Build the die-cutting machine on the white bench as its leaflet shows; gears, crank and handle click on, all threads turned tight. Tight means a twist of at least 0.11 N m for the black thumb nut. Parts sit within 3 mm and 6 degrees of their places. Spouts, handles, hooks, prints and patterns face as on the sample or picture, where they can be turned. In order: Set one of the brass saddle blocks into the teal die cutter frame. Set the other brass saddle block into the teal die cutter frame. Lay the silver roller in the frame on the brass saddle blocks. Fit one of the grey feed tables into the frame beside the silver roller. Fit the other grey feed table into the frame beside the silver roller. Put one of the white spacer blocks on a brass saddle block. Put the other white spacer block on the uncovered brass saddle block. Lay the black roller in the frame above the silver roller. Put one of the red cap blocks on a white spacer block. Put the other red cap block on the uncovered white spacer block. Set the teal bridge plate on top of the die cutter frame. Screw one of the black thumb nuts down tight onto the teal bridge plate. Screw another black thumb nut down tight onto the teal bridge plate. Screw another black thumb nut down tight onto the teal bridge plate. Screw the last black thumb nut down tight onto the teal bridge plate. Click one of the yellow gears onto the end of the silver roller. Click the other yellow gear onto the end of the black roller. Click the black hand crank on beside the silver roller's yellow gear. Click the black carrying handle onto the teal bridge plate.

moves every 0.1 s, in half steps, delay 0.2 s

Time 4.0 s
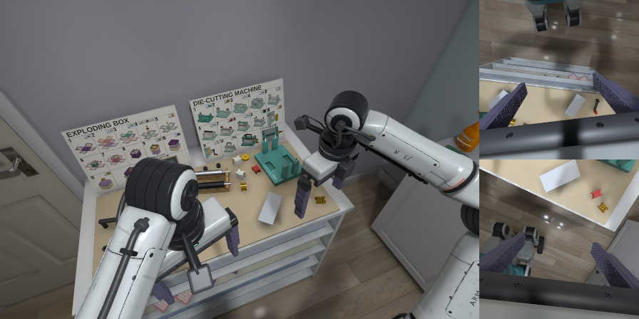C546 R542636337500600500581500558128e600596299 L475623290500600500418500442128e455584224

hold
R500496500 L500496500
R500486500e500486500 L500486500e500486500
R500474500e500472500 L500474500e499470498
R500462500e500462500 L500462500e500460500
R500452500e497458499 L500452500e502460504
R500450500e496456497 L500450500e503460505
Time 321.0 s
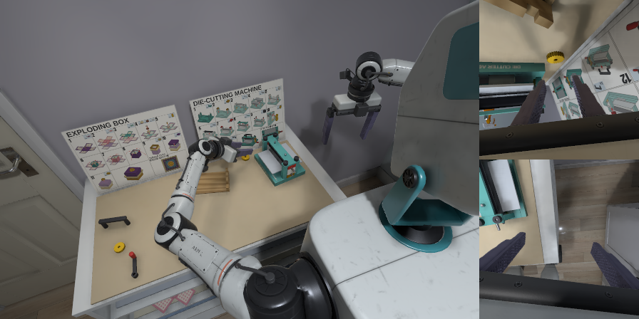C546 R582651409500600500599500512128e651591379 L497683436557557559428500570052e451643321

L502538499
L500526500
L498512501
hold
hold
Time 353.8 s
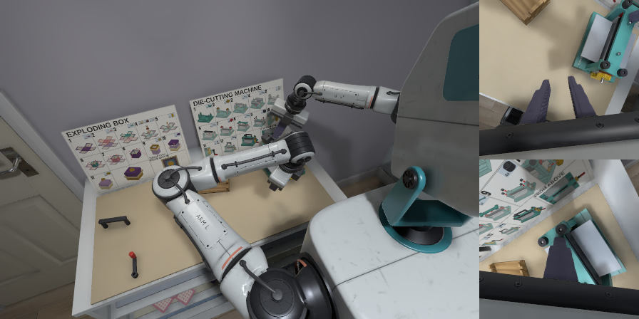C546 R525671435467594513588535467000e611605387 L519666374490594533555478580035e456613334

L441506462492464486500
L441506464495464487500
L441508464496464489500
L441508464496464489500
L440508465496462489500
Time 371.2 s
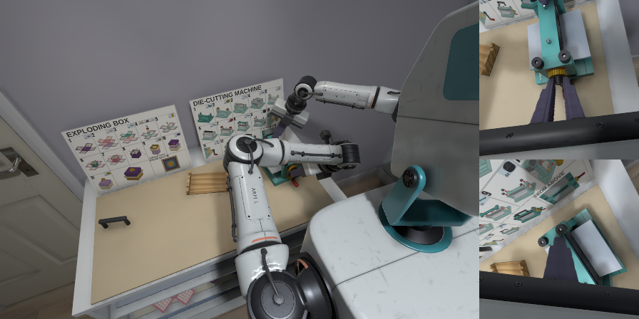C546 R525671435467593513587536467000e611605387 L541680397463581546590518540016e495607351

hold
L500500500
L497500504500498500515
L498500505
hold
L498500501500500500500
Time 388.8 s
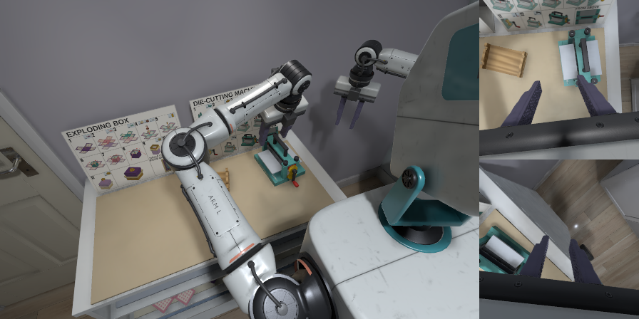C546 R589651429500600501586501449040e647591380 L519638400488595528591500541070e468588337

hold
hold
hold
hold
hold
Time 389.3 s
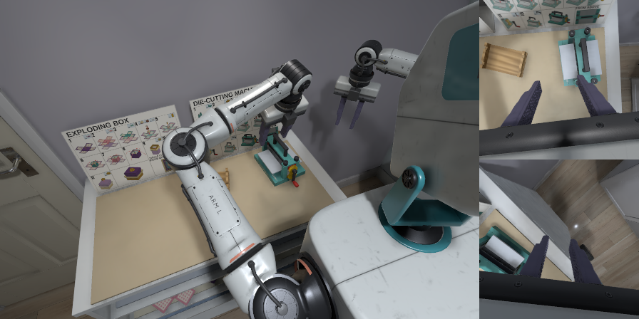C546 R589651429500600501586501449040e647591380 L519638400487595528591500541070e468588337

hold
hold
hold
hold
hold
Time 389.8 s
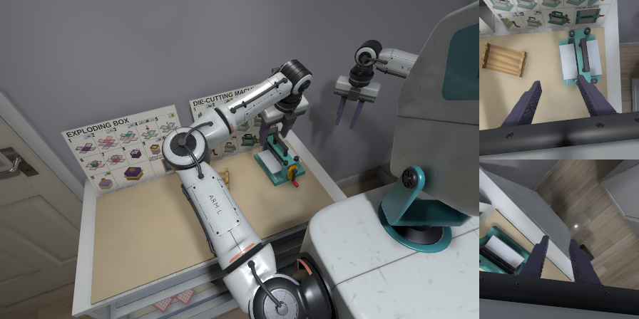C546 R589651429500600501586501449040e647591380 L519638400487595528591500541070e468588337

done
